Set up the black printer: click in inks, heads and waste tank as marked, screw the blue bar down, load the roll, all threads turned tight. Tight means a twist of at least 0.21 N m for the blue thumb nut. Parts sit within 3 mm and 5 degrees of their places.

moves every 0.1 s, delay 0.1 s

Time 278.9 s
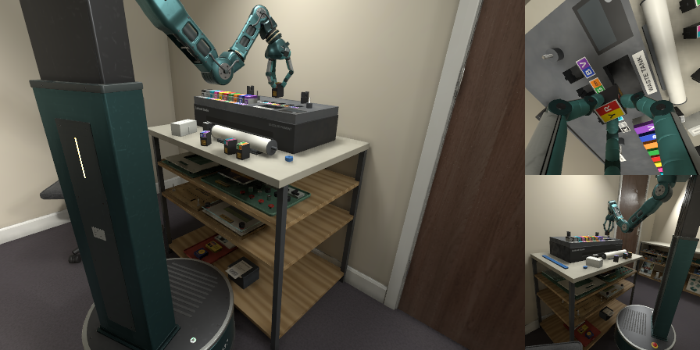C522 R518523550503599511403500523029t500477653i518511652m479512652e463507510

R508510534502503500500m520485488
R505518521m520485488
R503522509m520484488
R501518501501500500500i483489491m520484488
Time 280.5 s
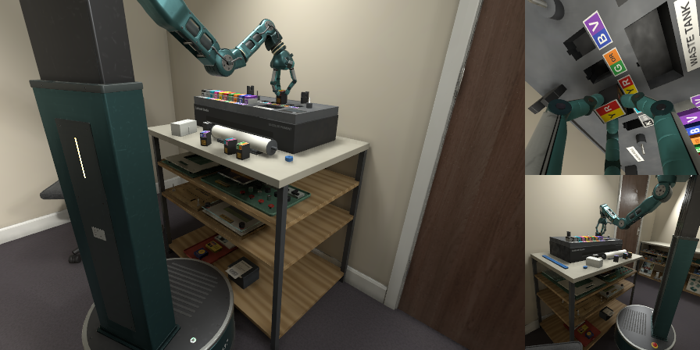C522 R521533559503599512403500524029t500477652i519511652m479512653e463505513

R498501501496500497500t499514494i489493495m514487492
R498503504494500499500i489493495m514487492
R500504505493500500500i489493495m514487492
R501505503494500502500i489493495m514487492
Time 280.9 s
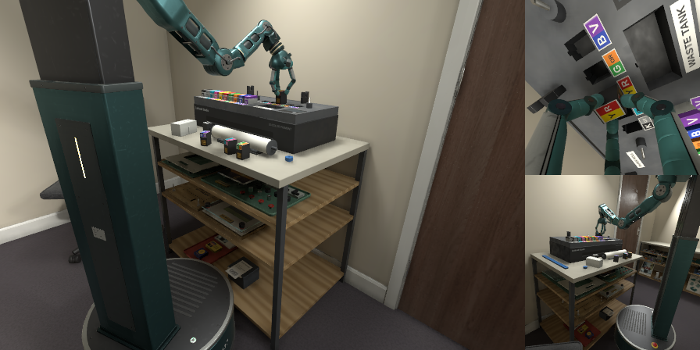C522 R521533560505600504403504524029t500477652i519511652m479512652e462503516

R501506502496500502500t499515494i487492494m516485491
R501506501498500502500t499516493i486491493m517485490
R501505501t499517492i485491492m518484489
Ri485491492m518484489
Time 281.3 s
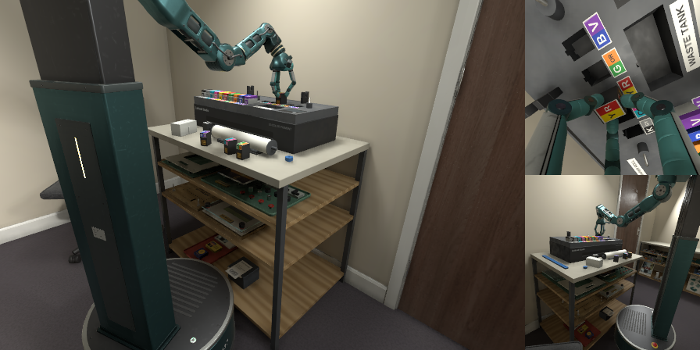C522 R521536561502600500403502524029t500477652i519511652m479512652e463501517

Rm518484489
Rt499517493m518484489
Rt499517493m518484489
Rt499514494i488493494m515488492
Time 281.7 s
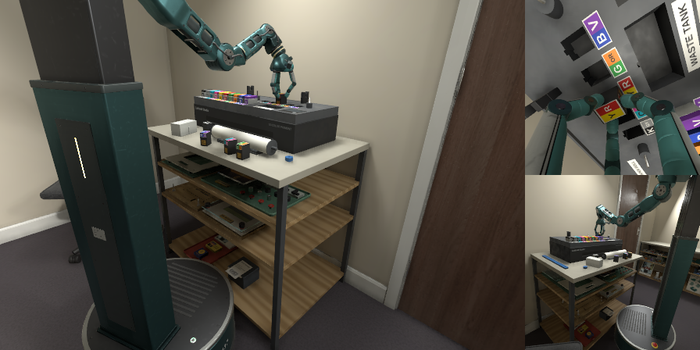C522 R521536561502600500403502524030t500476653i519511652m478512653e463501517

Rt500505498i495497498m506495497
Rt500499500i501500500m499500500
Rt500499500
Rt500499500i502501500m499501500
Rt500498500i502501500m499501500
R500501500t500497500i503502500m498501500
Rm498501500
hold
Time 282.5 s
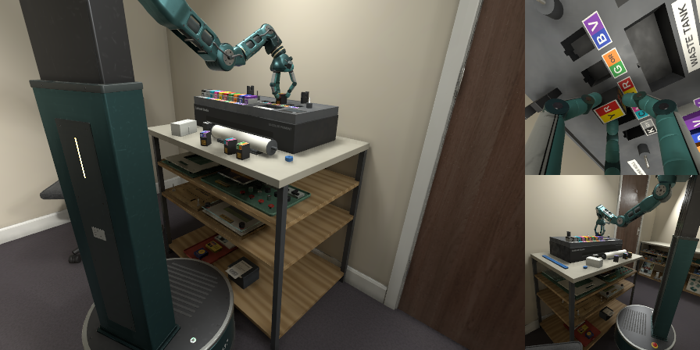C522 R521536561502600500403502524039t500472653i523513652m475514653e463501517

Ri502501500
R500498500
R500491500
R500483500t500503500i499499501m503498500
R500486500t500509500i493496501m508496500
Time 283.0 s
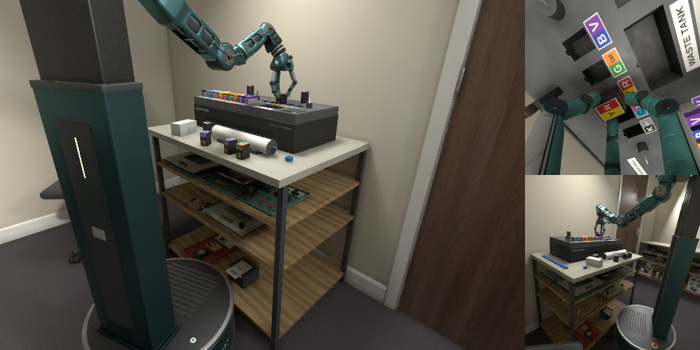C522 R521533561502600500403502524039t500472653i524514652m475514653e463500518

R500494500t500513500i490494500m511494500
R501499501t500513500i488493500m511493500
R501500502500500501500t500503499i496498498m504498498
Rt500507496i490494495m510494495
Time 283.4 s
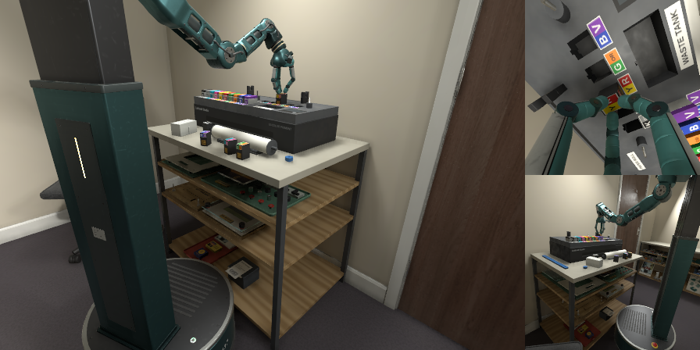C522 R522531561502600500403502524014t500486653i513508653m486508653e464498519

Rt500503500i496498500m504498500
R501501500t500506498i493496497m507496497
R501501501499500501500t500509496i489494494m511494494
Rt500499501i501500501m499501501
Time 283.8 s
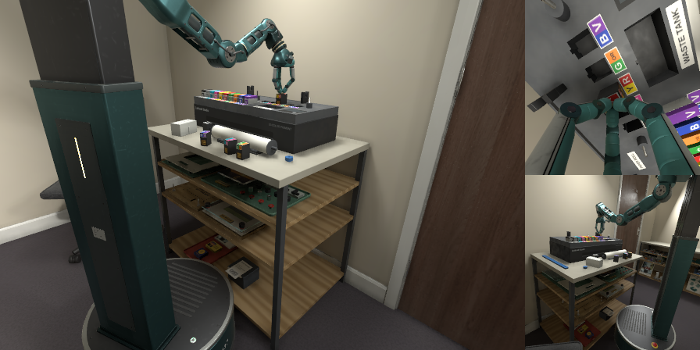C522 R522532562500600500403501524000t500492650i507504649m493504649e464498519

R500501501500500501500t500499501i500500501m500500501
R500505501t500497502i503502503m497502503
R500510500t500503499i497498499m503498499
R500513500t500499501i502501501m498501501
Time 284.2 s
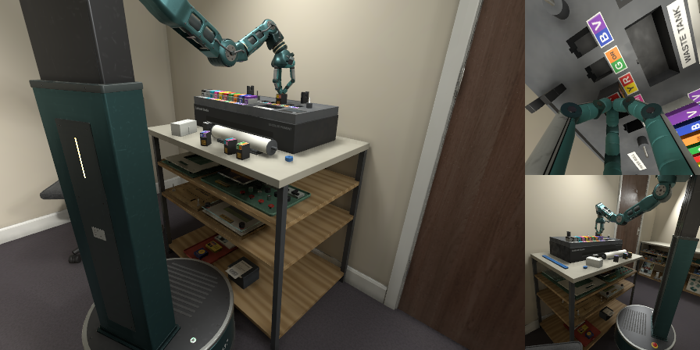C522 R522533562500600500403500524001t500491651i508504651m492504651e464497519

R500516500t500498501
R500515500t500497502
R499517500i503502502m497502502
R499519500t500496502
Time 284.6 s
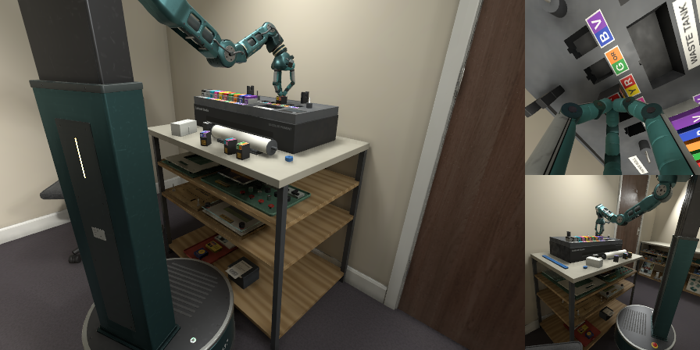C522 R522536562501600501403501524002t500491651i508505651m492505651e464498518

R500518501i504502503m497502503
R500515500t500495503
R500515500m496502503
R500516500t500494503i504503503
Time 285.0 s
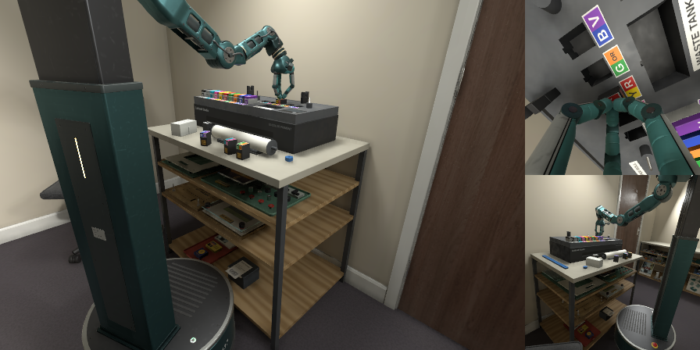C522 R522538562501600501403501524002t500491652i508505651m492505652e464499518

Ri505503503m495503503
Rt500493503
hold
R500515500t500490503i508504503m492504503
R500504500t500483503i514508503m486508503
R499491498t500475503i521512503m479512503
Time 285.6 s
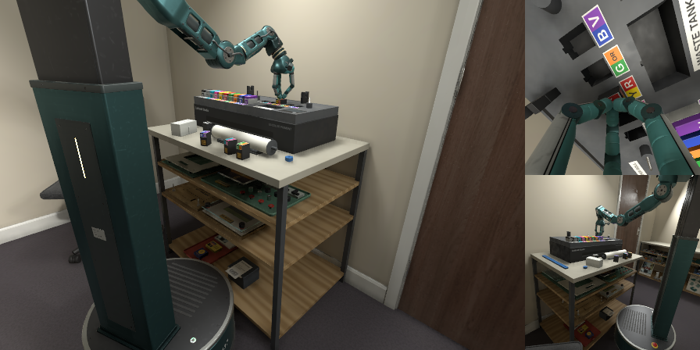C522 R522538562500600501403500524008t500487652i511506652m490506652e464499518

R492485488t500470501i526515501m474515501
R482486475t500484499i516509499m484509499
R472494462500499499500t500498498i504502498m496502498
R468501455t500505499i497498499m503499499
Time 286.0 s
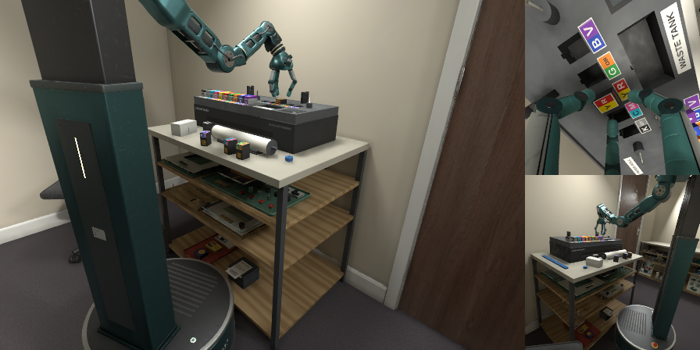C522 R517533555500600500403500524060t500460653i533519653m467519653e460507513

R465506452500498498500t500505500
R465508451501498497500t500503500
R464510450501498497500
R464512450501498497500
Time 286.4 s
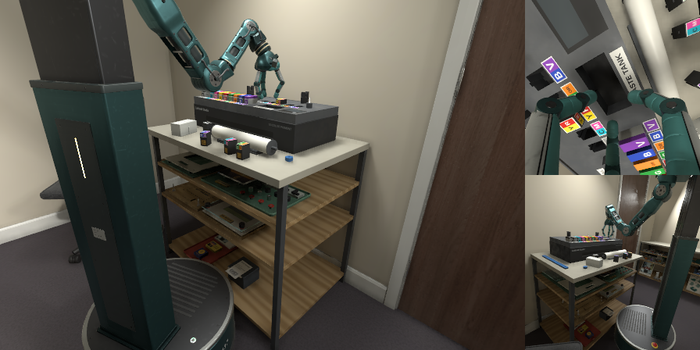C522 R502535536505600502402504522051t500466653i529517652m471517652e448523499

R464518450500500498500
R465523452
R468527456499504502500
R471529460499507504500
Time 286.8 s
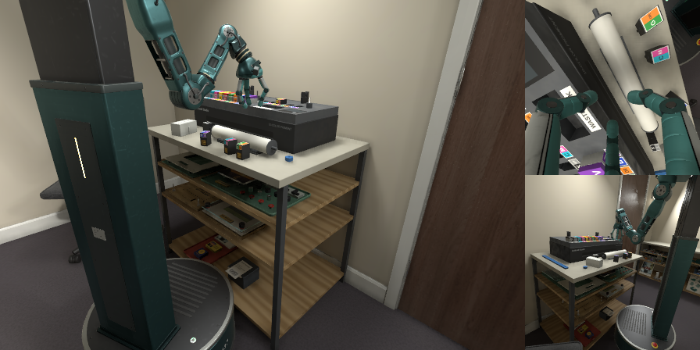C522 R487543517507600503403507522050t500467653i529517652m471517652e432533481

R473528464498508504500
R476525467498507504500
R480524473498506503500
R484523479499505503500
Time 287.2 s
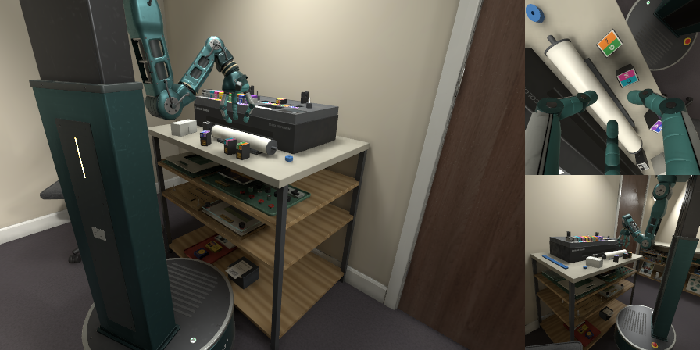C522 R475554502502600501405502532050t500467653i529517652m471517652e420536467

R490522487499503502500
R496520494
R499513499
R500505500500501500500
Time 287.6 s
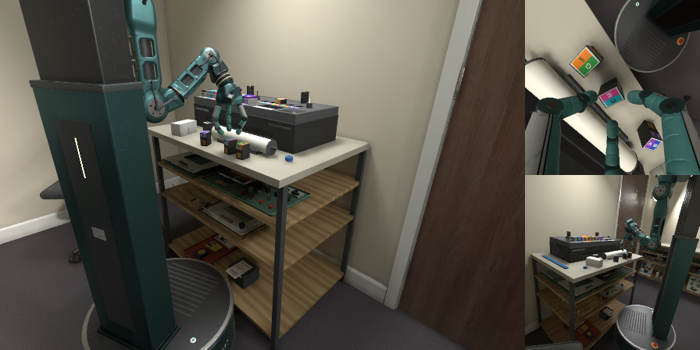C522 R472563497500600500406500535050t500467653i529517652m471517652e415536461

hold
R500500500500500500500
hold
R499505500500500500500
R499510500500501500500
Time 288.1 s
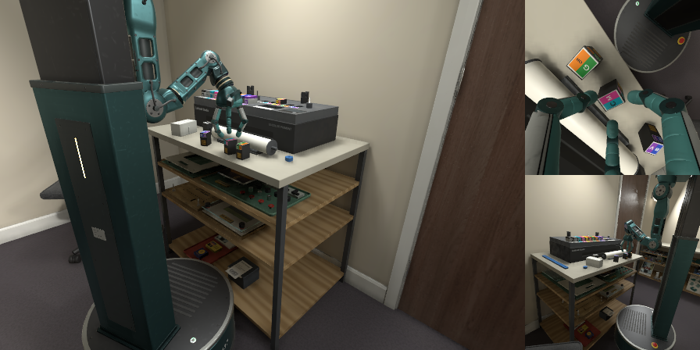C522 R472563498500600500407500536050t500467653i529517652m471517652e415536461

R499514500
R500515500
R500512500
R500507500
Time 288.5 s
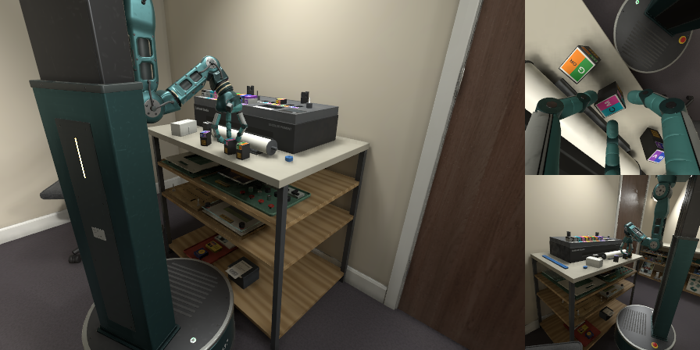C522 R471570498500600500407500537050t500467653i529517652m471517652e413536459

R500503500
hold
hold
Rt500502500i498499500m502499500
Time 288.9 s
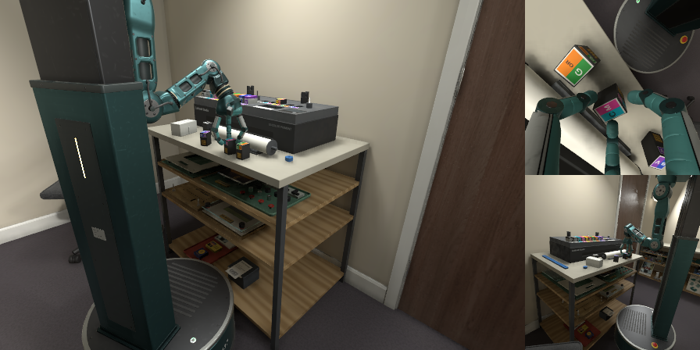C522 R471570498500600500407500537050t500467652i529516652m471517652e413536458

Rt500505500i496498500m504498500
Rt500505500m504498500
Rt500505500i496498500m504498500
Rt500505500i496498500m504498500
Rt500505500i496498500m504498500
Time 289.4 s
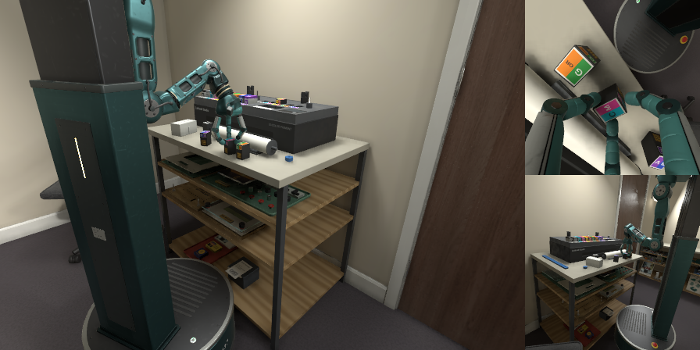C522 R471570498500600500407500537038t500473653i524514652m476514652e413536458

Rt500505500i496498500m504498500
Rt500501500i496498500m501500500
Rt500499500i496498500
Rt500507497i494496497m508496497
Rt500513495i488493494m515491493
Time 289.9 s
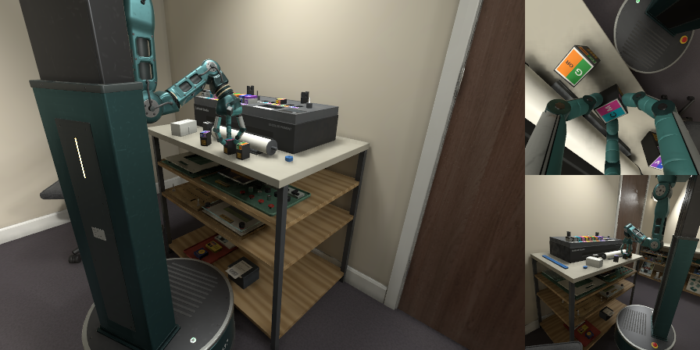C522 R471570498500600500407500537031t500476652i519511652m478513652e413536458

Rt500514495i488493494m516491493
hold
R500495500t500512495
R500488500
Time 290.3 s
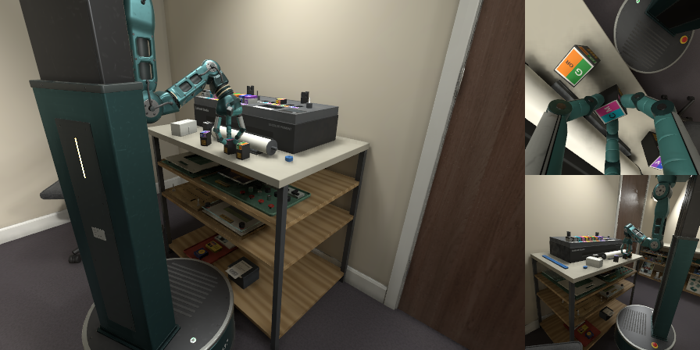C522 R471570498500600500407500537030t500477652i519511651m478513652e413536459

R500478500m514491493
R500472500
R500479501
Rt500513494i488493494m515490492
